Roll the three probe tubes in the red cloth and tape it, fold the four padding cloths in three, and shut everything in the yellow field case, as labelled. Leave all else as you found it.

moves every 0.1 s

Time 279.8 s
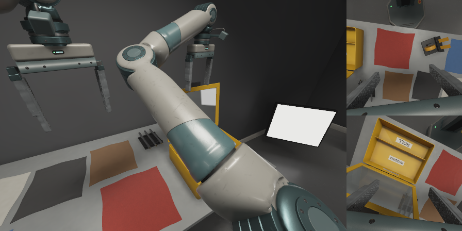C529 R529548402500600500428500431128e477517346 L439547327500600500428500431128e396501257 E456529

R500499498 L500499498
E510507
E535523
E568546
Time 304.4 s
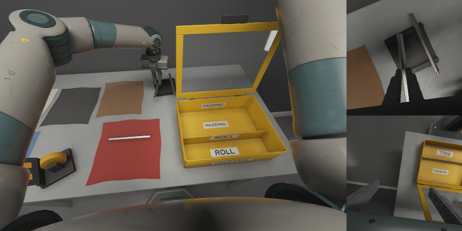C555 R631538350500600500400500491128e556507338 L476634400501599513599501484014e417540334 E494554

L458495443499527500500
L458496442499527500500
L460497442499527500500
L464498443498527500500
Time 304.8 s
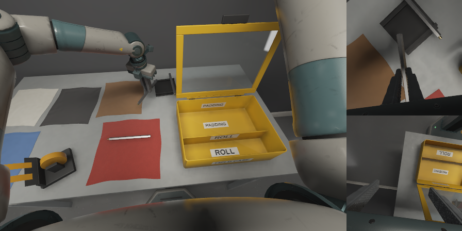C555 R631538350500600500400500491128e556508338 L465633385505599513592501460014e396536326 E494554

L468498444499527500500
L474499445499527500500e459497476
L479500446499527500500e464497477
L483502444499527500500e468498478
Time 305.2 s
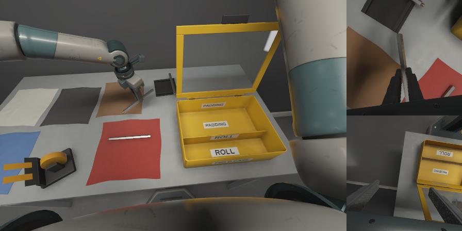C555 R631538350500600500400500491128e556508338 L455633366508599510574501433014e382534318 E494554

L484503443499527500500
L485505441499527500500
L487506441499526500500
L488508443499526500500
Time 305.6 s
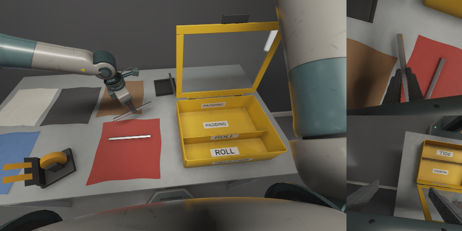C555 R631538350500600500400500491128e556507338 L450634349511599507551501414014e372534311 E494554

L490510446499526501500e481505485
L492513451499527501500e485506488
L494515458500527500500e489506491
L496517467500524500500
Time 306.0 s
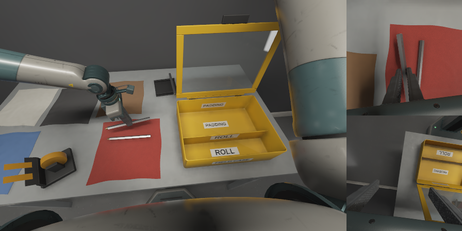C555 R631538350500600500400500491128e556508339 L447638334512599504525501403014e366536307 E494554

L498518476500520500500
L499519485
L500519491499507500500
L500514496
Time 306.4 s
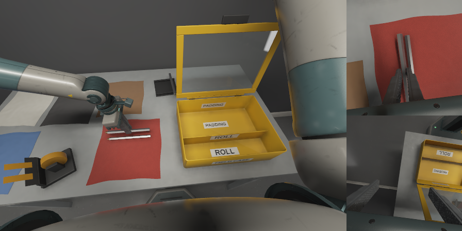C555 R631538350500600500400500491128e556508339 L447644328512599501508500400014e365539306 E494554

L500508498500501500500
hold
hold
hold
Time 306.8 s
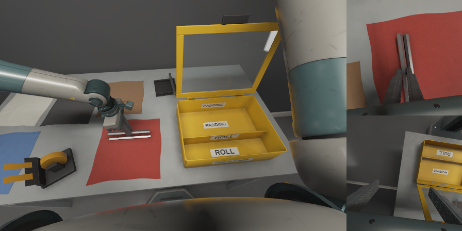C555 R631539350500600500400500491128e556508339 L447646328512599501507500400014e365541307 E494554

hold
L501501499
L501504499
L501506499
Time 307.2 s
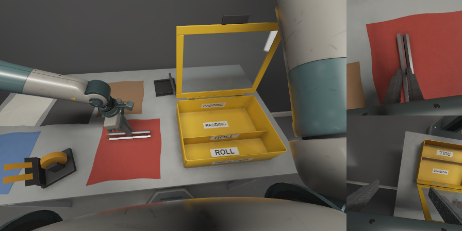C555 R631538350500600500400500491128e556508339 L447647328512599501507500400014e365541307 E494554

L501507500
hold
L500502500500500500510
L500500499
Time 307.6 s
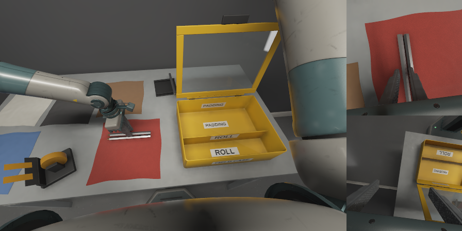C555 R631538350500600500400500491128e556508339 L447649328512599501507500400023e366543307 E494554

hold
hold
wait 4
L500493499
L500485499500500500504
